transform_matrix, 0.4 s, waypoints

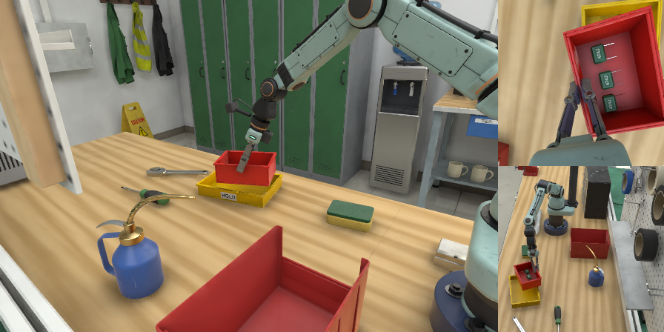R 532 -88 113, 37 17 -91, 41 -91 -1, 3. Camera 70 444 402, 59 -71 -38, -78 -62 -5
matrix: 0.834 0.410 0.369 0.532 0.372 -0.912 0.171 -0.088 0.406 -0.005 -0.914 0.113; gripper: 0.003

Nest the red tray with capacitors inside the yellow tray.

matrix: 0.885 0.246 0.395 0.578 0.224 -0.969 0.099 -0.103 0.407 0.001 -0.913 0.106; gripper: 0.000
